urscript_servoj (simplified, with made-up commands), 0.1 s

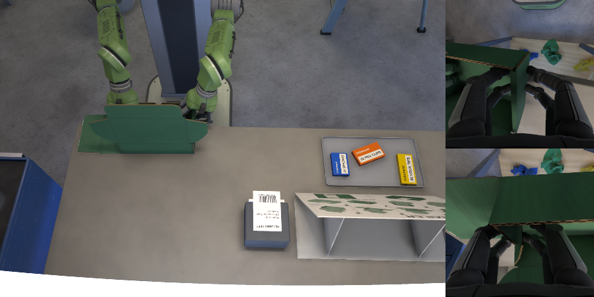R joints -16 -29 46 85 21 -93 -46, 481 -111 845, 42 1 -91, 0 100 1, 0, tips 18 -8 146, 18 6 145, -18 7 145, -18 -6 145. L joints -4 -16 35 89 155 124 57, 446 95 852, 9 -31 -95, -2 95 -31, 20, tips 18 17 145, 18 -19 145, -18 -19 145, -18 16 144. Torso joints 759. Base. Camera 1077 210 1898, -45 -1 -89, -2 100 0
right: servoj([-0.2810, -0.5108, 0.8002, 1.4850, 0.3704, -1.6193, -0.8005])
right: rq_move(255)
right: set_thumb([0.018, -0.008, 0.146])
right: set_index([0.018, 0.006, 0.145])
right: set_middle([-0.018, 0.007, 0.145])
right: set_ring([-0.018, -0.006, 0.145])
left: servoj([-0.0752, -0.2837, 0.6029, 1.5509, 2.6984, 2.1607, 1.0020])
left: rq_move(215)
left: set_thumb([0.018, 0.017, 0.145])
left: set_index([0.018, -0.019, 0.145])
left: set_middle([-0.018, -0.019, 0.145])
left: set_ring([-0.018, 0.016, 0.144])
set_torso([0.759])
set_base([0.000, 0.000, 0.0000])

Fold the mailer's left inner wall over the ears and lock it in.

right: servoj([-0.2826, -0.5116, 0.7959, 1.4861, 0.3652, -1.6091, -0.8038])
right: set_thumb([0.019, 0.005, 0.139])
right: set_index([0.019, -0.012, 0.136])
right: set_middle([-0.018, -0.014, 0.134])
right: set_ring([-0.017, 0.016, 0.132])
left: servoj([-0.0753, -0.2834, 0.6029, 1.5507, 2.7008, 2.1611, 1.0016])
left: rq_move(247)
left: set_thumb([0.018, 0.008, 0.142])
left: set_index([0.018, -0.005, 0.141])
left: set_middle([-0.018, -0.008, 0.142])
left: set_ring([-0.018, 0.001, 0.139])
set_base([0.000, 0.000, -0.0003])
